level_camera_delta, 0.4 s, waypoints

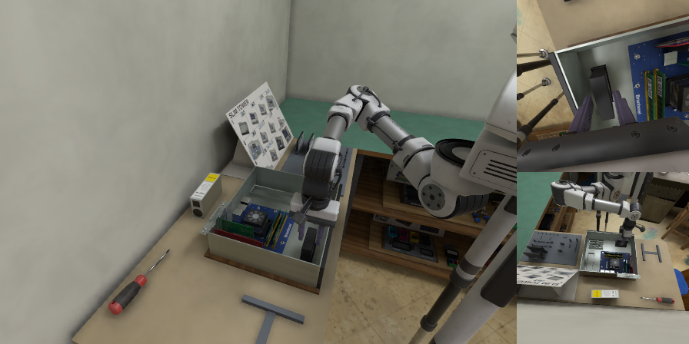R 136 545 499, 1 100 0, -93 1 36, 35. Base. Camera 623, 0 56 83, 100 0 0

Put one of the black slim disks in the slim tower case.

R505461562500500499485 B500500500
